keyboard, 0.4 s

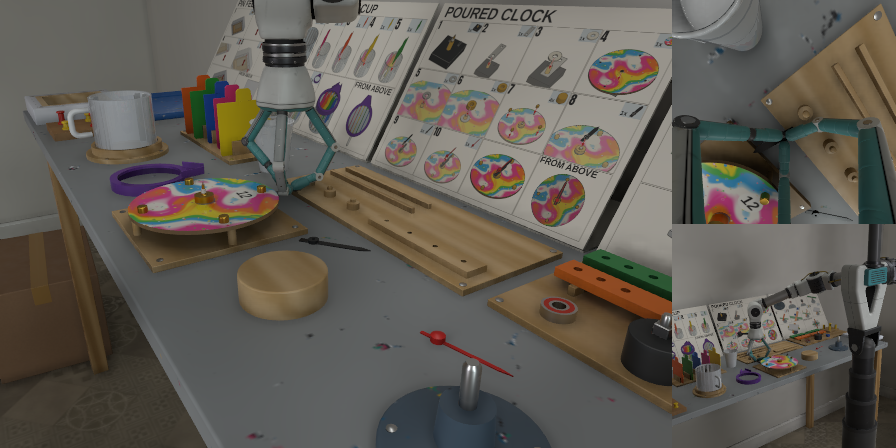R -70 295 770, 0 100 0, 82 0 -57, 7, tips 0 -9 166, 8 5 167, -9 6 167. Camera 284, 0 39 92, 100 0 0

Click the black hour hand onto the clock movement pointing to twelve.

> a1 r21 s1 e8 x7 thumb 0 1 -1 index -2 -1 -2 middle 2 -1 -2
